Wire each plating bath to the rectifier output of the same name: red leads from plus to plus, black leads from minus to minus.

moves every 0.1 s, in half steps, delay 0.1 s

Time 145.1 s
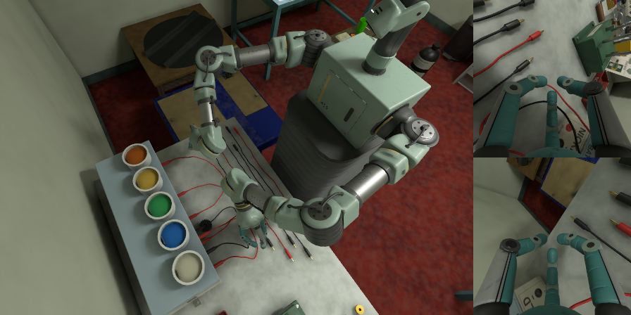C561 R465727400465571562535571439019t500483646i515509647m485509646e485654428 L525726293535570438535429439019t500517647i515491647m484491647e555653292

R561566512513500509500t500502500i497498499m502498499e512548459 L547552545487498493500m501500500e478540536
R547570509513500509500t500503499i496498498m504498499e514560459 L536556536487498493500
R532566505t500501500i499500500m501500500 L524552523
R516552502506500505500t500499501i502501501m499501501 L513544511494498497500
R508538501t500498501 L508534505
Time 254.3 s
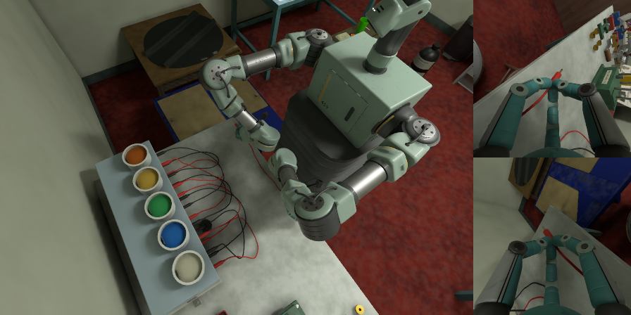C561 R512732414464566566532575442002t500492646i509503646m491503646e490649408 L568732315540567437536426444002t500508645i509496646m491496646e553653295

hold
R502488500498490502500 L502488500500512502500
R502480496496480504500 L500478498497524506500
R501474488493468505500e508486483 L493474493497538508500
R500474478491462507500 L486476484497546510500
R500472464491458507500 L474482475499550510500
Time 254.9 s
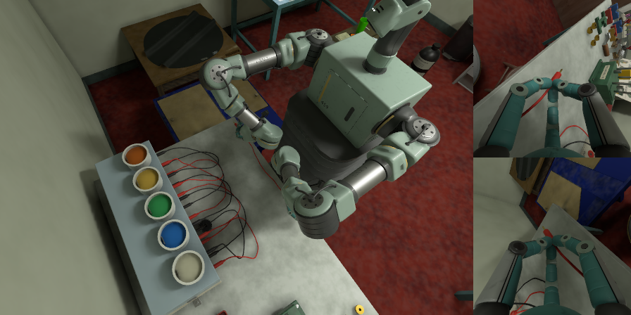C561 R512730414458567562535575444002t500492646i509503646m491503646e490647407 L567730314533567433532426441002t500508645i509496646m491496646e552651296

R495472451489456507500 L466484464499552512500
R492468439491454509500 L454486455499552512500e528500461
R491466429491454509500 L447488446497554512500
R489464418491454509500 L438490441497554512500
R487462410489454507500e519472474 L433492435497554512500
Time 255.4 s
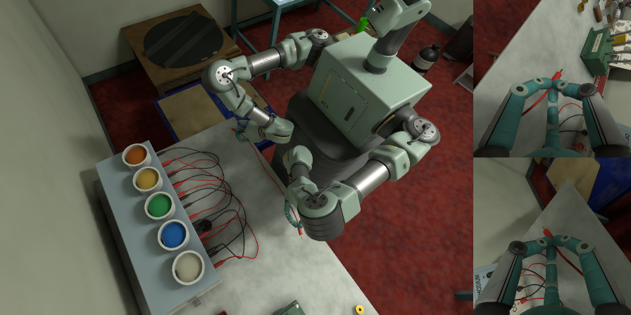C561 R510725404440567543547573451002t500492646i509503646m491503646e494643399 L560728307505568427517427434002t500508645i509496646m491496646e555649293

R486460402489454507500e512480485 L427494432499554512500
R485460398489454507500 L423496429499554512500
R483458394489454509500 L423496426497554512500
R481458391489456509500 L424496422495554514500e664588395
R480458389489454509500 L426494418495552514500
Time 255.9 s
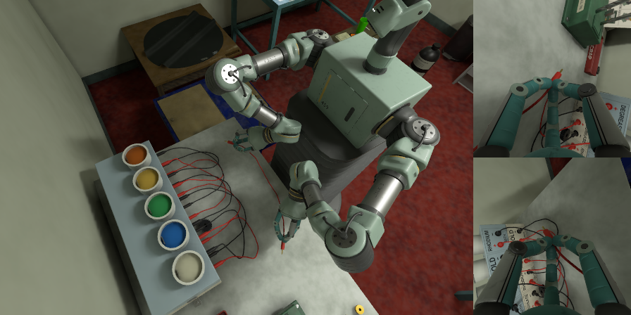C561 R507718386428567520557573461002t500492645i509503646m491503646e497638395 L545727295475567430498428431002t500508645i509496646m491496646e572657275

R479458391491454509500 L426496420495554514500
R479460393491454509500e479532530 L425498428495556514500
R479462395489454509500e472546539 L426500436495558514500
R478464401489454509500e469554545 L431502444497558514500
R478464405489454509500e473548543 L439502449497558514500
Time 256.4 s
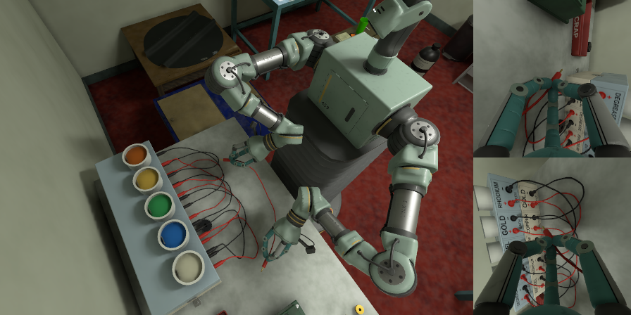C561 R503711364423563494563574475002t500492645i509503646m491503646e496639397 L531728280449562441482425436002t500508645i509496646m491496646e597664262

R479466413489454509500e473552549 L450506459497558512500
R480470419489454509500e472564557 L457510469497556512500e548478487
R482474428489454509500e471576569 L448518495499550510500e523494492
R480476440489452509500e472582577 L434526519499542508500e481512506
R483480454489454509500e473568580 L421532540499530506500e446524516
